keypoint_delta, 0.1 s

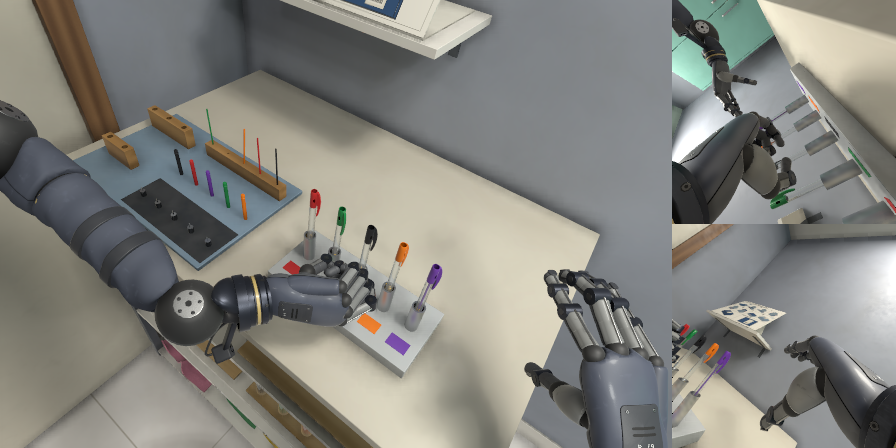R 257 372 215, -6 43 90, -3 -90 43, 96, tips 15 -12 123, 21 106 124, 4 106 125, -13 107 122, -28 104 102. L 62 446 340, 56 11 82, -83 0 56, 8, tips 18 -30 107, 18 -64 108, 6 -43 74, -10 -40 66, -21 -39 60. Base. Camera 553, 6 72 69, 100 -8 0

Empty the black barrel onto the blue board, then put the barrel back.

Rt500500500i500500500m500500500r500500500l500500500 L503499503503500497495500502t500500500i500500500m500500500r500500499l500500500 B500500500
